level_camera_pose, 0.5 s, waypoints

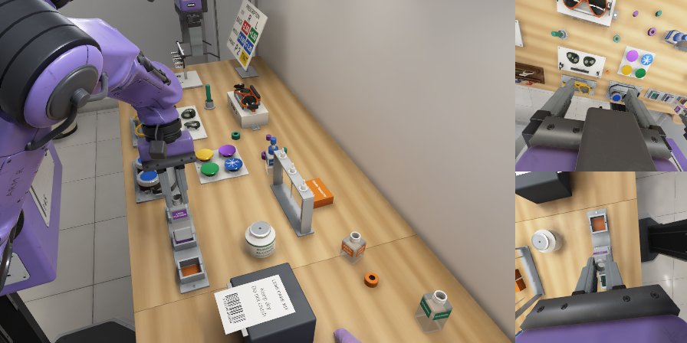R -164 492 554, 8 97 -23, -95 0 -32, 19. L -173 346 981, 0 100 0, 35 0 -94, 94. Base. Camera 626, -1 61 79, 100 1 0
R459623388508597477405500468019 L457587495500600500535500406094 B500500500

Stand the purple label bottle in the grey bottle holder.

R459626388507598479406499467013
